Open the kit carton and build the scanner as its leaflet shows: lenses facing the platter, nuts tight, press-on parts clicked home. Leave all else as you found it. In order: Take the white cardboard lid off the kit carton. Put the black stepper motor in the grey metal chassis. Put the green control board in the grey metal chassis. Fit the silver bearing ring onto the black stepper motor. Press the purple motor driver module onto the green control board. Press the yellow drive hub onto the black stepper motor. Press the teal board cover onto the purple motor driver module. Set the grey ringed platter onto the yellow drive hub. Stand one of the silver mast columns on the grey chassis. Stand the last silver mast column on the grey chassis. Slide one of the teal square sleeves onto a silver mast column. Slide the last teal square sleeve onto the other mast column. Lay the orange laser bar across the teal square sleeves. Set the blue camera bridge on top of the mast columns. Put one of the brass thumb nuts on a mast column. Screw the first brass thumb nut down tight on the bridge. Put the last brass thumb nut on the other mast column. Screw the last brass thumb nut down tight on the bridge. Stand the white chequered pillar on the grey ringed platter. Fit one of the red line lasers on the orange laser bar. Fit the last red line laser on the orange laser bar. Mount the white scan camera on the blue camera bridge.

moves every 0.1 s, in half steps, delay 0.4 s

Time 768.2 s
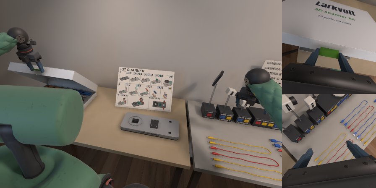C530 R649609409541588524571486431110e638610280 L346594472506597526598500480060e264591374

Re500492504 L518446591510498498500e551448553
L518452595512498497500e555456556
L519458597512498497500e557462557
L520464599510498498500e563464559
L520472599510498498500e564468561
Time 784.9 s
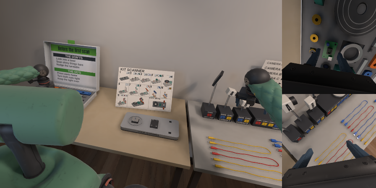C530 R649609409541588524571486431110e638609280 L347654473500600500521500598056e264599377

L499518498
L499514498
L499514498
L499510498
L499504498
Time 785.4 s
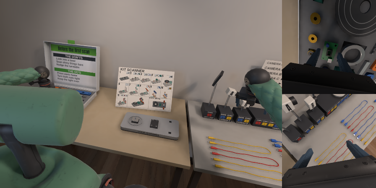C530 R649609409541588524571486431110e638609280 L347658473500600500520500598056e265600377

hold
hold
hold
L499498498500500500484
hold
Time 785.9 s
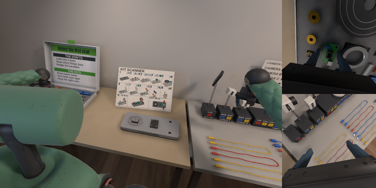C530 R649609409541588524571486431110e638609279 L347661473500600500520500598056e264601377

hold
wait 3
L499486498
L499468498
L515450495500506500500
L543438489500518500500
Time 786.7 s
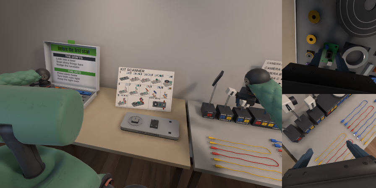C530 R649609409541588524571486431110e638609279 L347661473500600500520500598043e265601377

L573444481500524500500
L595466476500526500500
L607488474500526500500e542460558
L607500474499526498500e548460561
L606500473499526498500e554462563
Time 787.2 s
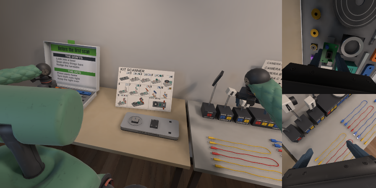C530 R649609409541588524571486431110e638609279 L354650472500600500528500596043e266598379

L609502473499526498500e557464566
L609500473501526497500e564464567
L605500475501526497500e565466564
L606500473500526500500e574468569
L605502475500526500500e578470567
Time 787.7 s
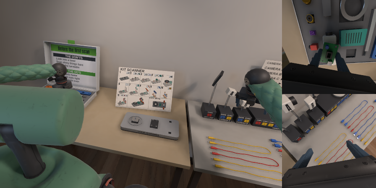C530 R650609409541588524571486431110e638609280 L383648465499600500551500586043e276588393

L607500474499526498500e584472567
L609500473499526498500e589476567
L607500474499526498500e592482565
L605500475501526497500e594482560
L605500473501526497500e596480555
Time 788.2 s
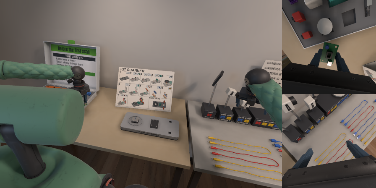C530 R650609409541588524571486431110e638609279 L415649458499600500572500570043e298577413

L603500474500526500500
L605500475500526500500
L605500475499526498500e606496548
L607500474501526497500e611494543
L605500473502526499500e611498539
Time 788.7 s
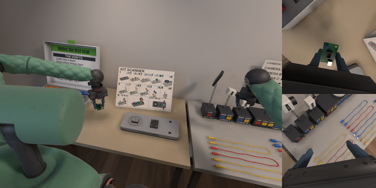C530 R650609409541588524571486431110e638609279 L442649452500600500585500552043e318572425

L608500472500526500500e614502537
L607500474499526498500e616506532
L605500475501526497500e614508526
L607500474501526497500e617512523
L606500473499526498500e617514518
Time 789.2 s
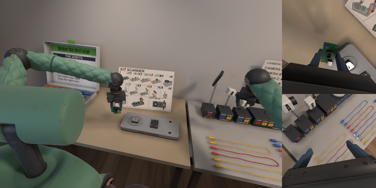C530 R650609409541588524571486431110e638609279 L472650446499600500596501530043e345569437

L606500473500526500500
L605500475502526499500
L605500475501526497500e616520503
L597502477499524498500
L585508478500520500500
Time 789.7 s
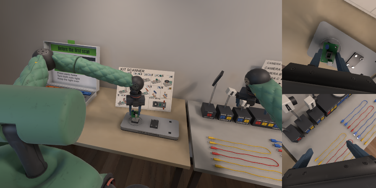C530 R650609409541588524571486431110e638609279 L504651439499600500600501503043e380570443

L560518483502516499500
L531524490501512497500
L512518497
hold
L498498496500502500500
